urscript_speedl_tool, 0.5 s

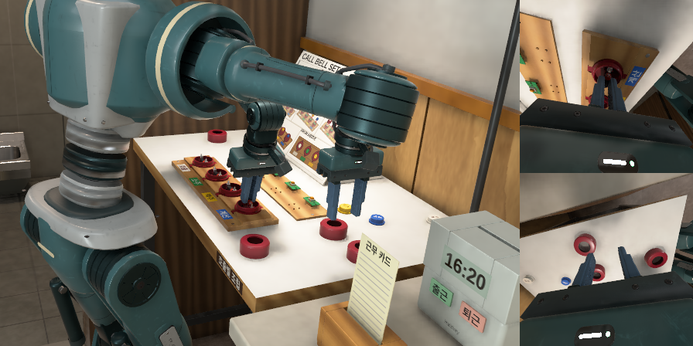R 188 458 983, 0 100 0, -91 0 -42, 42. L 11 526 1173, -11 97 24, -91 0 -42, 8. Base. Camera 575, 3 37 93, 100 -7 0

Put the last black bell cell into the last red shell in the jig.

speedl(in_tool([0.000, 0.000, 0.000, 0.00, 0.00, 0.00]), a=5) # right
rq_move(158) # right
speedl(in_tool([0.007, 0.001, 0.023, 0.00, 0.00, 0.00]), a=5) # left
rq_move(254) # left
set_base([0.000, 0.000, 0.000])
